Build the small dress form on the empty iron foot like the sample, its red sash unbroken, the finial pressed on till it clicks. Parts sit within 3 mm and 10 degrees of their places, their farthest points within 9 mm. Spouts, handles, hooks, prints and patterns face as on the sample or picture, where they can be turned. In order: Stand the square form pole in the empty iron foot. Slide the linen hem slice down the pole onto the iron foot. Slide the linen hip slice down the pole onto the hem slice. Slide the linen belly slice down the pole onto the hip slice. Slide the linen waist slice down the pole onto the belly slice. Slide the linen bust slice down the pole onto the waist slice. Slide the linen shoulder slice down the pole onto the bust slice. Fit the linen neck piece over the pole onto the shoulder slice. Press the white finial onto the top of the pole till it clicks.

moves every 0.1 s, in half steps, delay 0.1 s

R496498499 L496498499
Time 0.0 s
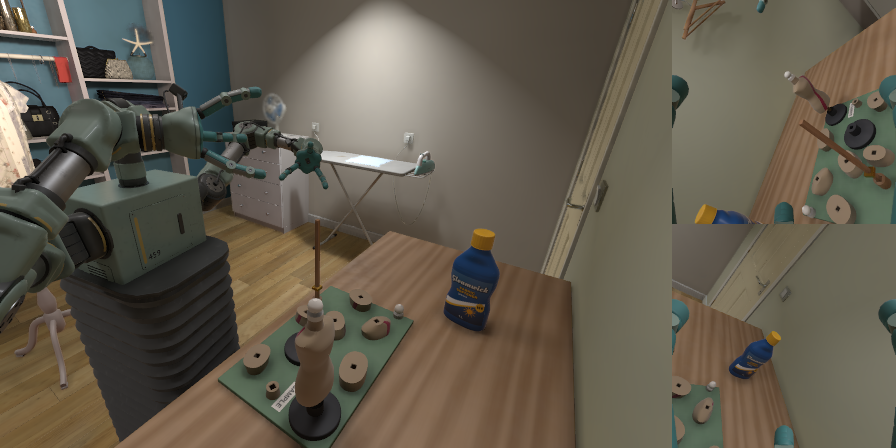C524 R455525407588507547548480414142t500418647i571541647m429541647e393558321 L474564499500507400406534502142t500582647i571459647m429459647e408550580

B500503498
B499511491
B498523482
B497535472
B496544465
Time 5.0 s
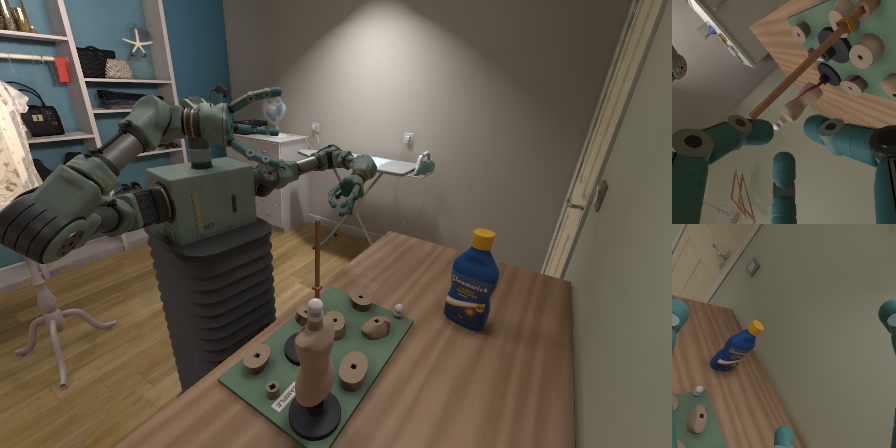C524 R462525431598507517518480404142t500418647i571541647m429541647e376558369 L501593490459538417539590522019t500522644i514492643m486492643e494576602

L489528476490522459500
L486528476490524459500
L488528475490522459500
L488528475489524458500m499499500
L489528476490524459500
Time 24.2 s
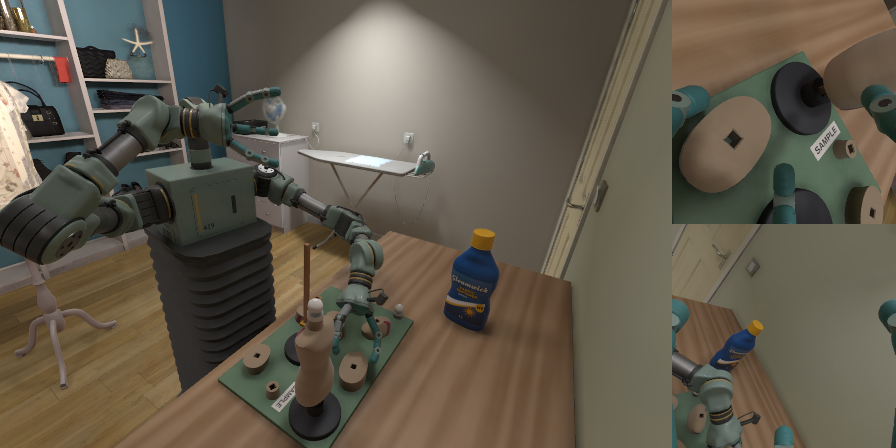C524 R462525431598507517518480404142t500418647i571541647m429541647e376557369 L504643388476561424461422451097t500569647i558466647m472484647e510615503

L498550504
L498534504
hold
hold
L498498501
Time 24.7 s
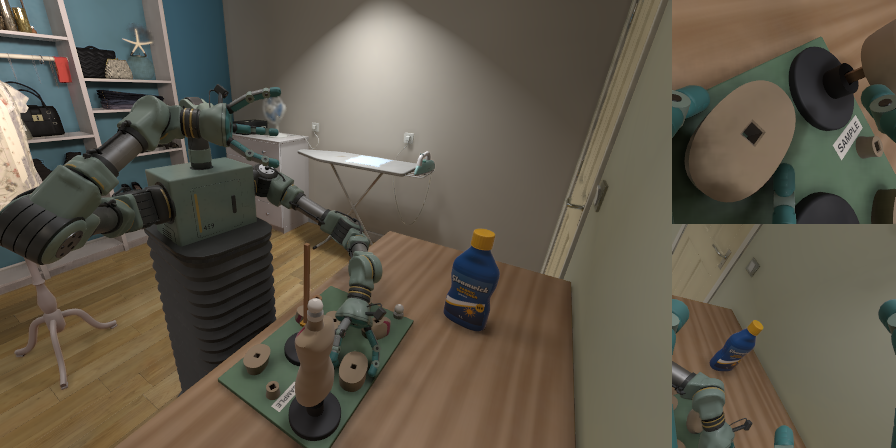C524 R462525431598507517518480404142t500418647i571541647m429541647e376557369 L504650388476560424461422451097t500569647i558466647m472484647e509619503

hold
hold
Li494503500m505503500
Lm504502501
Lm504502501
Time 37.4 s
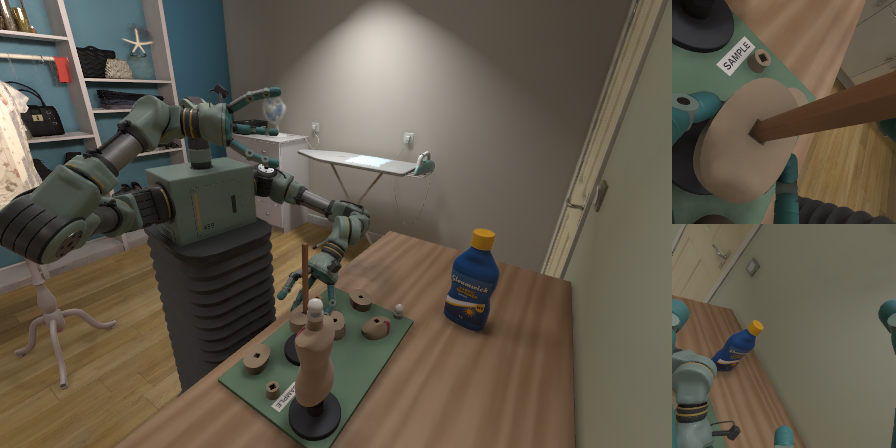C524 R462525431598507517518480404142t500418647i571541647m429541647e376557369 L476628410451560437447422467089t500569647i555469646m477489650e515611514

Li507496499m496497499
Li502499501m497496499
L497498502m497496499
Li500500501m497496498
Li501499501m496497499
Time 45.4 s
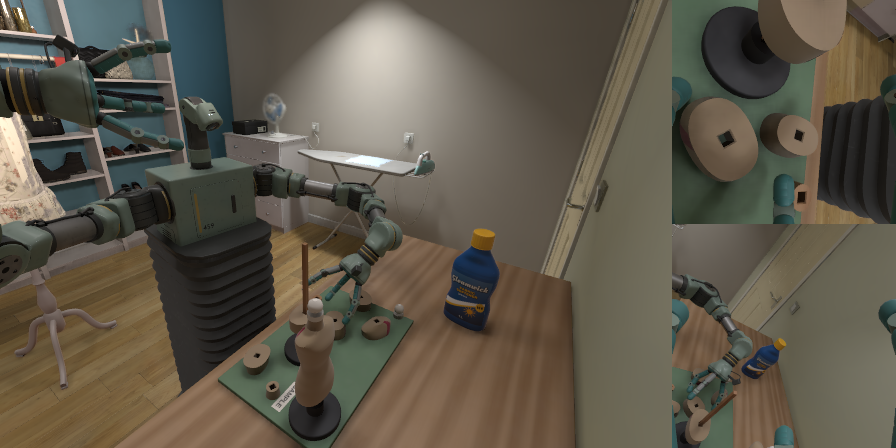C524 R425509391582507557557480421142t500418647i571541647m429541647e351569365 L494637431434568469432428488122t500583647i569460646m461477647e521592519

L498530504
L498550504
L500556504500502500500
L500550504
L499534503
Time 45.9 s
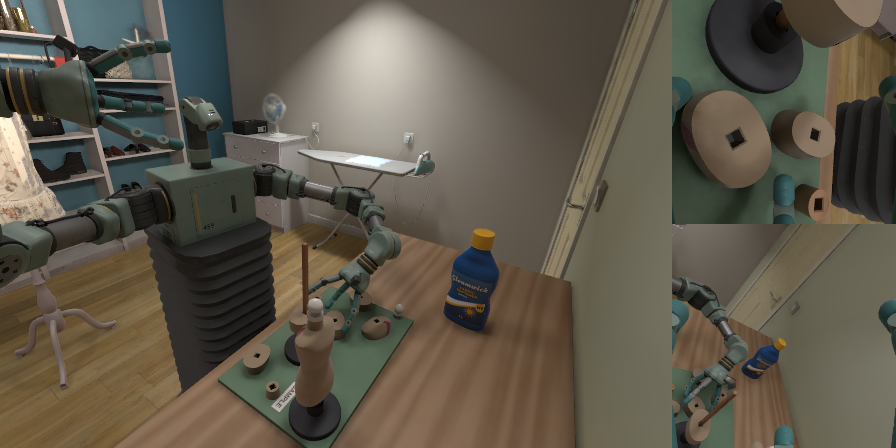C524 R425509390582507557557480421142t500418647i571541647m429541647e351569365 L494648431433568469432428488122t500582647i569460646m461477647e520597518

L499516503
hold
hold
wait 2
Li499501500m507504500
Lm505503501
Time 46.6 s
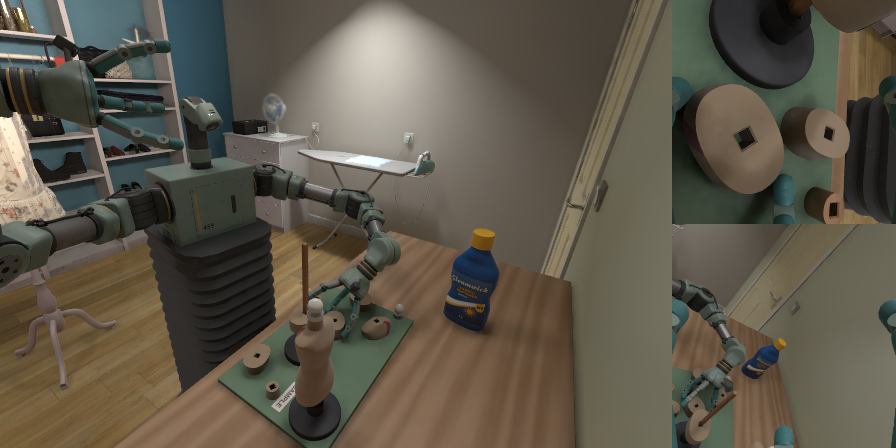C524 R425509391582507557557480421142t500418647i571541647m429541647e351569365 L494649431433568469432428488122t500582647i569460646m461477647e519599518

Lm505503501
Li498501500m505503501
Lm506504500
Li498501500m507504500
Lt500501500i498501500m507504500
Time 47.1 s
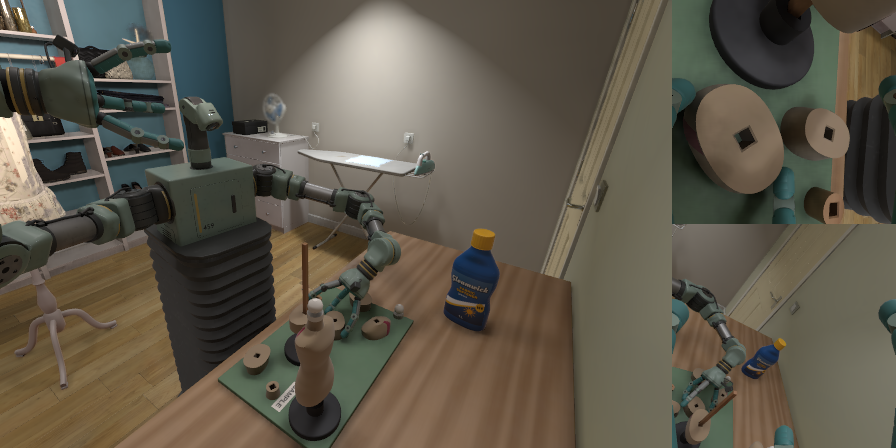C524 R425509391582507557557480421142t500418647i571541647m429541647e351569365 L494649431433568469432428488113t500582647i566462647m470483648e519599518

Li498501500m507504499
Li497501500m507504499
Lm508504498
Lt500501499i496502500m509504497
Li494503501m510503497
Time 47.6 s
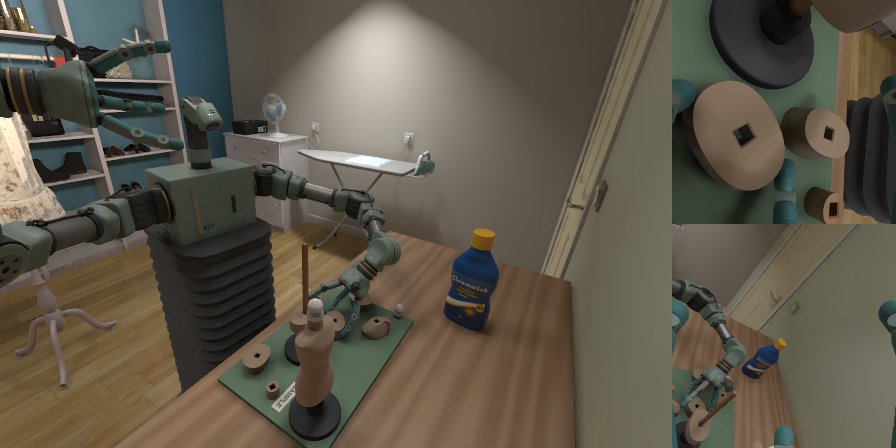C524 R425509391582507557557480421142t500418647i571541647m429541647e351569365 L494649431433568469432428488108t500583647i567462646m476488647e520599518

Li492504502m511501497
L499494503i490504503m510499498
L499480503m510497498
L499460503500498500500
L502436503500488500500e508464514
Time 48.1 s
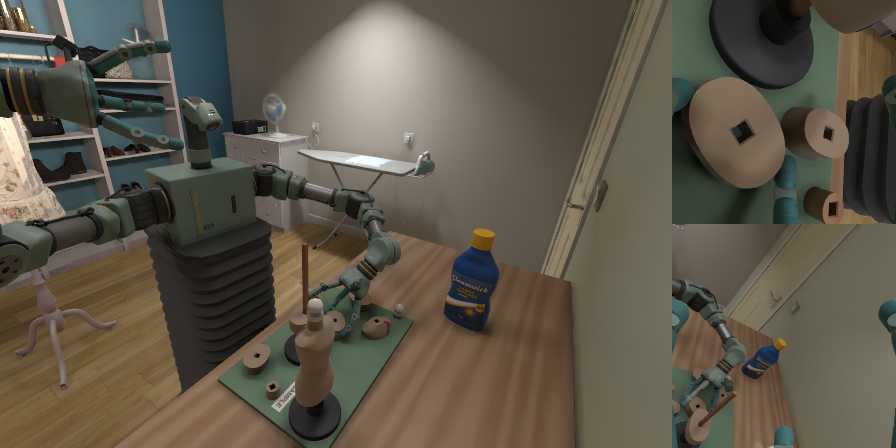C524 R425509390582507557557480421142t500418647i571541647m429541647e351569365 L494648431433568469432428488107t500584646i568462645m480489647e520597518

L506420503500478500500
L509422504499466498500
L512434505499460498500
L515450505499454498500
L515456503500454500500
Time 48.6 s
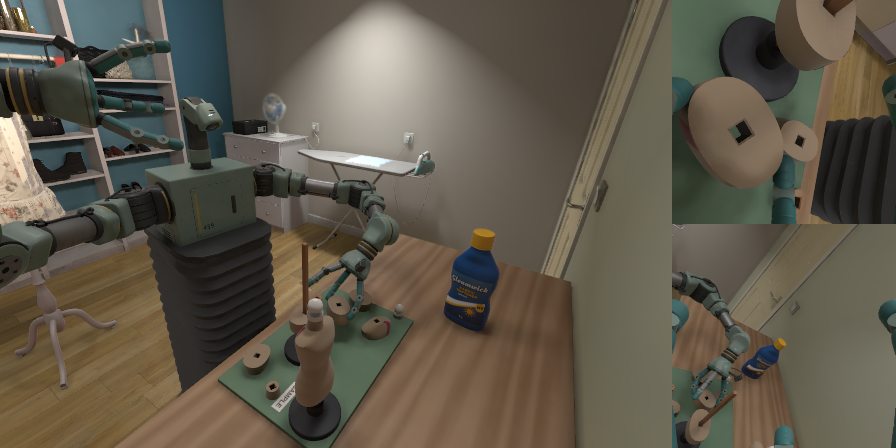C524 R425509391582507557557480421142t500418647i571541647m429541647e351569365 L496634431442569457435429474107t500584646i568462645m480488647e522590528

L514456501498452501500
L512456500498454501500
L511452498499452498500
R498498504 L509450495499452498500
L505446493500452500500
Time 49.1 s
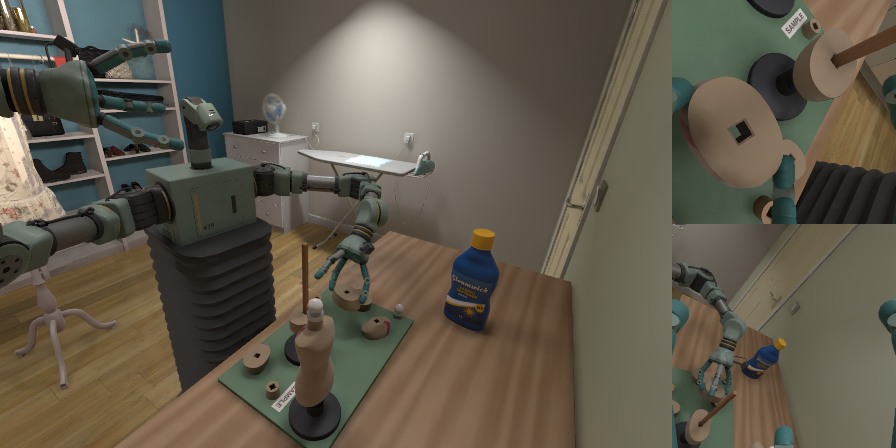C524 R425509391582507557558480421142t500418647i571541647m429541647e351569365 L500624430461569439447429454107t500584646i568462645m480488647e523584537

L504442491500452500500
L503438489500454500500
L501436486500454500500
L499434482500452500500
L496432481500452500500
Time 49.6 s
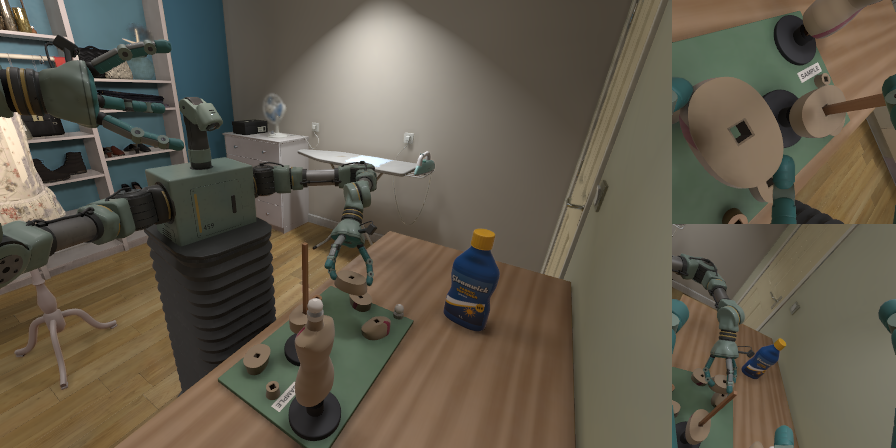C524 R425509391582507557558480421142t500418647i571541647m429541647e351569365 L501611426487569429468429437107t500584646i568462645m480488647e522574538

L496430481499452498500
L495428480499452498500
L494428478500452500500
L493428476500452500500e478428439
L491430477500452500500e473424437
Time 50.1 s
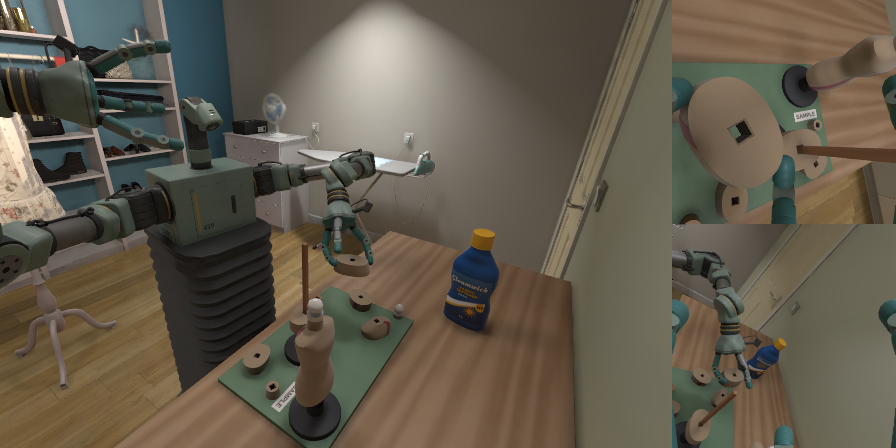C524 R425509391582507557557480421142t500418647i571541647m429541647e351569365 L501596421513569429492429430107t500584646i568462645m480488647e519561528

L492432479500452500500
L491436480500452500500
L489440481502454499500
L487442482501454497500
L488446484501454497500
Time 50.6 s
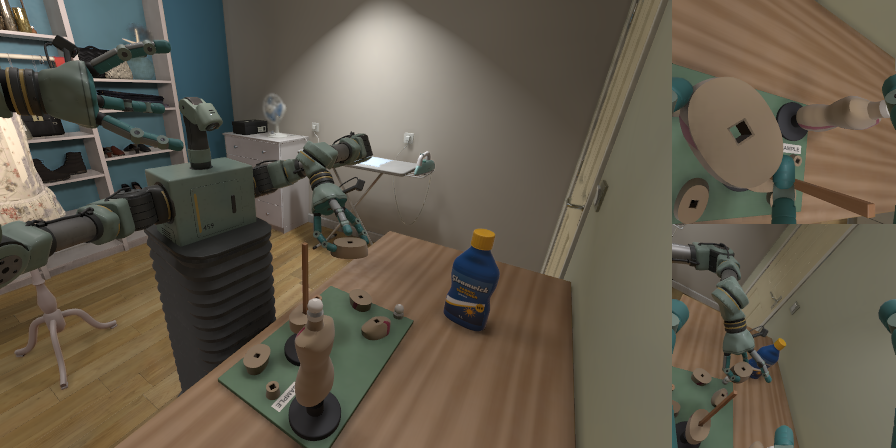C524 R425509390582507557557480421142t500418647i571541647m429541647e351569365 L500584417535569437515430430107t500584646i568462645m480488647e511545515

L489452485500452500500
L488456486500452500500
L486462487500452500500
L485468490502454499500
L485472490502454499500
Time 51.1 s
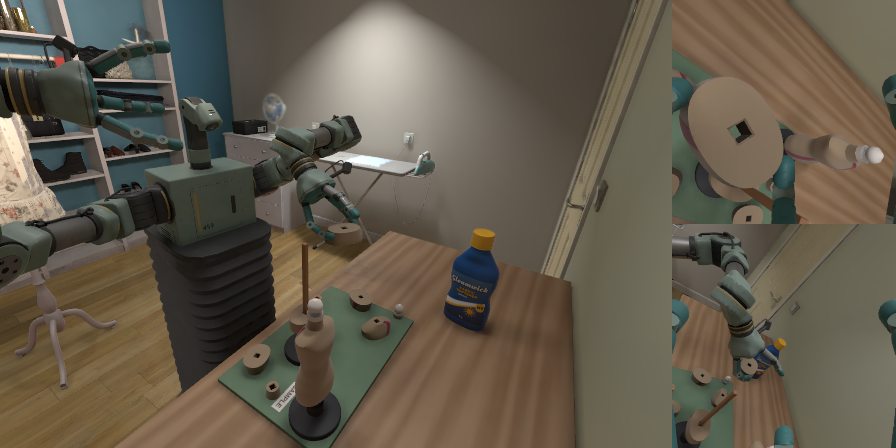C524 R425509390582507557557480421142t500418647i571541647m429541647e351569365 L498574413557570456540430441107t500584646i568462645m480488647e498532501

L484474493500454500500
L483476491500454500500
L484476493500454500500
L487480494502460499500
L491484496500470500500
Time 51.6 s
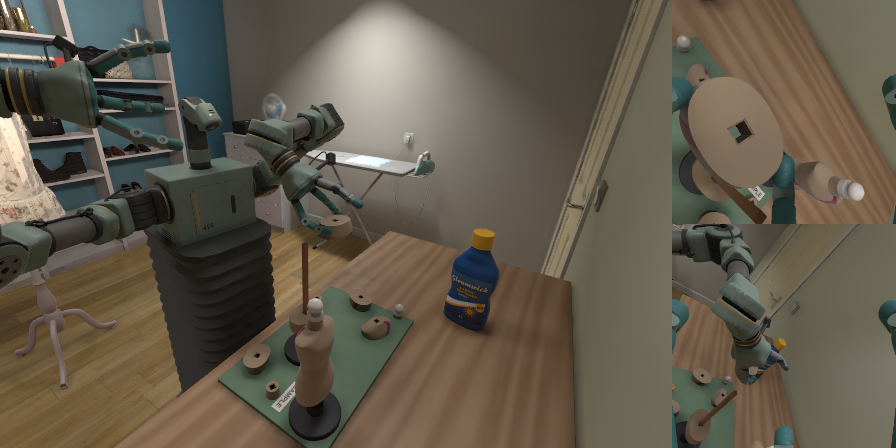C524 R425509390582507557557480421142t500418647i571541647m429541647e351569365 L496570411568570476557430456107t500584646i568462645m480488647e484525489

L496490500500484500500
L498494504
hold
hold
hold
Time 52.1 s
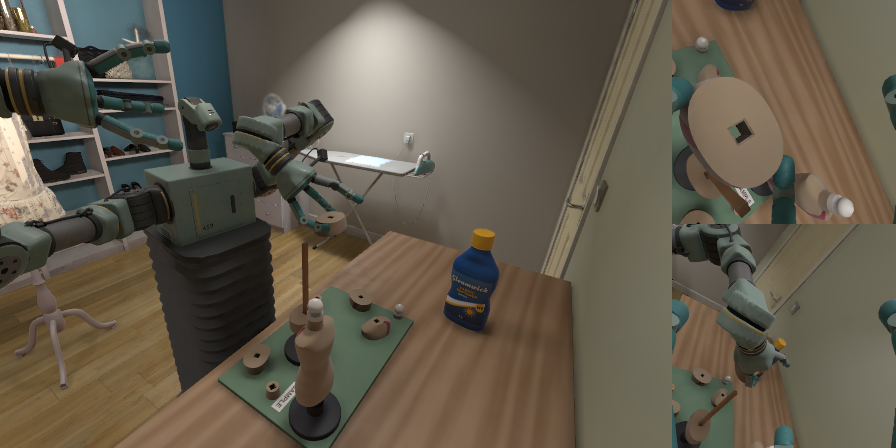C524 R425509391582507557557480421142t500418647i571541647m429541647e351569365 L495568411570570483561430462107t500584646i568462645m480488647e480524486

L491498496
L481500488
L465502476503498501500
L455504466
L446504459503498501500
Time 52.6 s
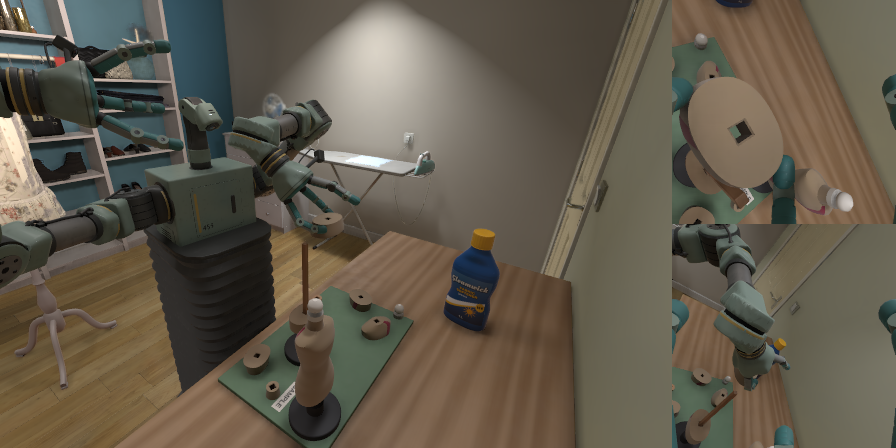C524 R425509391582507557557480421142t500418647i571541647m429541647e351569365 L491569408569570484561431461107t500584646i568462645m480488647e476525481

L445506460503500501500
L454504469
L466504478501500502500
L483504491
L493508500
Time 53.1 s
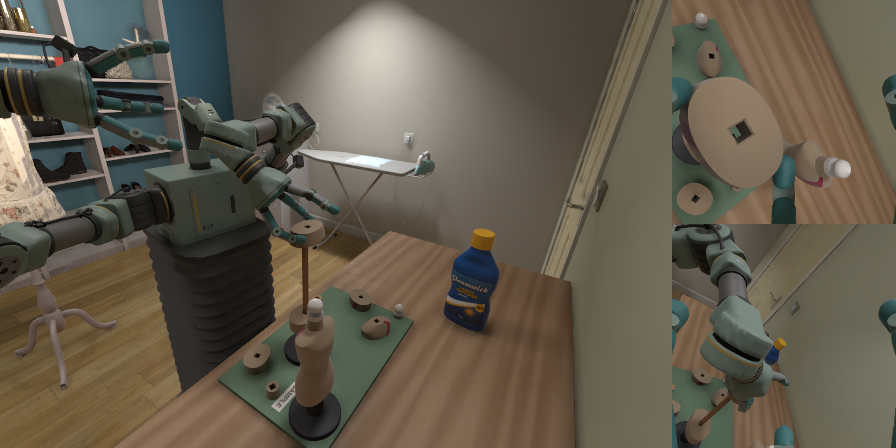C524 R424509390582507557557480421142t500418647i571541647m429541647e351569365 L481570399569571486562432460107t500584646i568462645m480488647e467527474

L499510503
L500512504
L500514504
L500518504
L500526504
